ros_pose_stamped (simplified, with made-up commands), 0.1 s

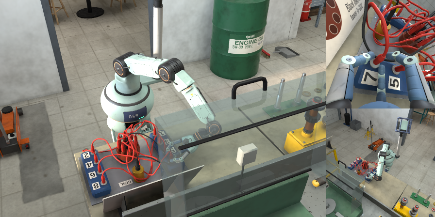R 535 29 93, -10 -86 -50, -99 11 0, 32, tips 0 -25 146, 20 12 146, -20 15 146. Base. Camera 1617 -423 1280, -74 29 -60, 38 92 -3
pose: {position: {x: 0.5351, y: 0.0291, z: 0.0932}, orientation: {x: 0.578, y: -0.647, z: 0.332, w: 0.371}}
gripper: {position: 0.0321}
thumb: {thumb_x: 0.0000, thumb_y: -0.0247, thumb_z: 0.1464}
index: {index_x: 0.0197, index_y: 0.0116, index_z: 0.1462}
middle: {middle_x: -0.0198, middle_y: 0.0147, middle_z: 0.1460}
base: {forward: 0.0000, left: 0.0000, turn_left: 0.000}

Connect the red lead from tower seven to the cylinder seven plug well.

pose: {position: {x: 0.5353, y: 0.0287, z: 0.0933}, orientation: {x: 0.592, y: -0.681, z: 0.285, w: 0.325}}
gripper: {position: 0.0396}
thumb: {thumb_x: 0.0000, thumb_y: -0.0243, thumb_z: 0.1463}
index: {index_x: 0.0203, index_y: 0.0118, index_z: 0.1464}
middle: {middle_x: -0.0322, middle_y: 0.0157, middle_z: 0.1479}
